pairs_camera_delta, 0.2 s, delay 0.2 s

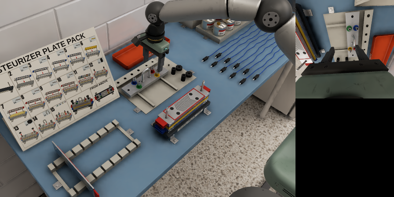R 20 -137 1111, -4 68 73, -70 -55 46, 68. Base. Camera 1724, 4 -68 -73

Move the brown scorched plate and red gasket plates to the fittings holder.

position x=+71 y=+56 z=-75 rotation rx=-0.2 ry=+0.2 rz=-0.2 | base forward=+0 left=+0 turn_left=+0.0
